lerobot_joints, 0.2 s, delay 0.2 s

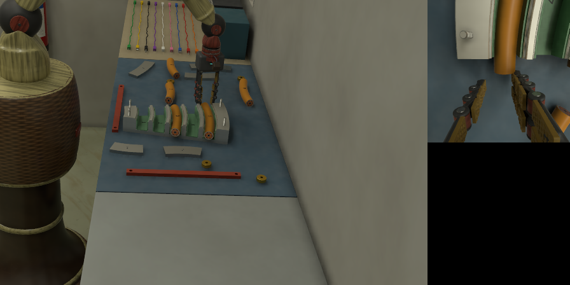R joints -16 29 30 82 0 40 -94, 623 177 48, -1 0 -100, -94 -34 1, 40. Torso joints 274. Base. Camera 641 -1599 935, 1 86 -51, 99 4 10
{"j1.pos": -16.4, "j2.pos": 28.5, "j3.pos": 30.3, "j4.pos": 81.7, "j5.pos": 0.4, "j6.pos": 39.5, "j7.pos": -93.9, "grip.pos": 30, "t1.pos": 273.6, "forward.pos": 0.0, "left.pos": 0.0, "turn_left.pos": 0.0}

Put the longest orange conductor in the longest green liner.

{"j1.pos": -16.1, "j2.pos": 28.6, "j3.pos": 30.2, "j4.pos": 81.6, "j5.pos": 0.3, "j6.pos": 39.8, "j7.pos": -93.4, "grip.pos": 30, "t1.pos": 273.6, "forward.pos": 0.0, "left.pos": 0.1, "turn_left.pos": 0.0}
